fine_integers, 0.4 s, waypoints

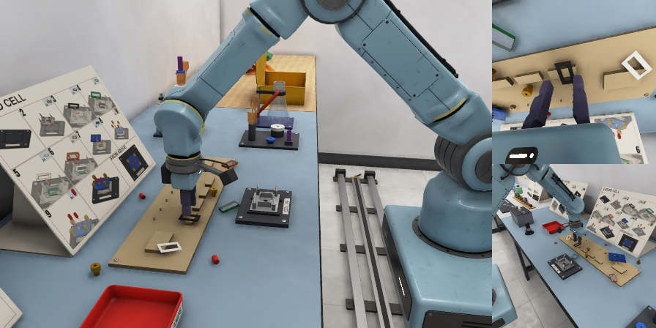R 598 65 45, 0 0 -100, -1 100 0, 32. Base. Camera 381 765 459, 13 -91 -40, -99 -14 1
59765,6488,4529,143,-31384,-63,3163,0,0,0

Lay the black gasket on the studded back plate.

59793,6384,2670,-98,-31343,-49,3163,0,-10,1
